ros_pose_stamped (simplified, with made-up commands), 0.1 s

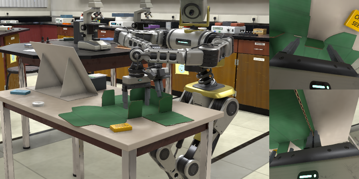R 357 136 62, 2 35 -94, -100 2 -2, 3. L 551 224 61, 0 0 -100, 100 -2 0, 95. Base. Camera 1382 1453 454, -54 -81 -22, -83 55 1
right_pose: {position: {x: 0.3574, y: 0.1362, z: 0.0616}, orientation: {x: -0.690, y: 0.702, z: 0.118, w: 0.132}}
right_gripper: {position: 0.0027}
left_pose: {position: {x: 0.5511, y: 0.2244, z: 0.0613}, orientation: {x: -0.714, y: -0.700, z: 0.001, w: 0.001}}
left_gripper: {position: 0.0951}
base: {forward: 0.0000, left: 0.0000, turn_left: 0.000}

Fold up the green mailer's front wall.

right_pose: {position: {x: 0.3570, y: 0.1355, z: 0.0476}, orientation: {x: -0.691, y: 0.702, z: 0.120, w: 0.125}}
right_gripper: {position: 0.0002}
left_pose: {position: {x: 0.5416, y: 0.2246, z: 0.0383}, orientation: {x: -0.714, y: -0.701, z: 0.000, w: 0.000}}
base: {forward: -0.0001, left: 0.0000, turn_left: 0.000}
